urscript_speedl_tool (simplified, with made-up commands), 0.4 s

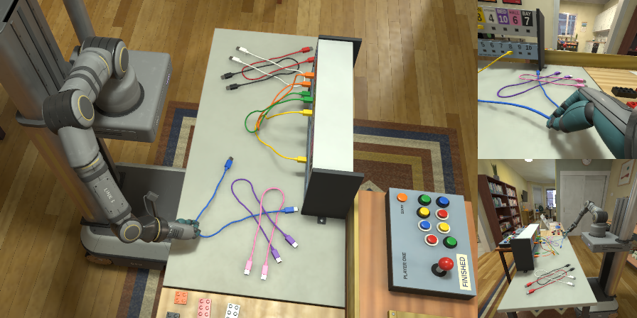R -115 1229 535, 29 76 58, 89 0 -45, 0, tips 13 33 105, 14 43 105, 6 37 56. Base. Camera 1262, 0 86 52, 100 0 0

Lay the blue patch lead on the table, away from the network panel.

speedl(in_tool([-0.020, 0.000, 0.006, 0.00, -0.01, 0.01]), a=5)
rq_move(255)
set_thumb([0.000, 0.000, 0.000])
set_index([0.000, 0.000, 0.000])
set_middle([0.000, 0.000, 0.000])
set_base([0.000, 0.000, 0.000])
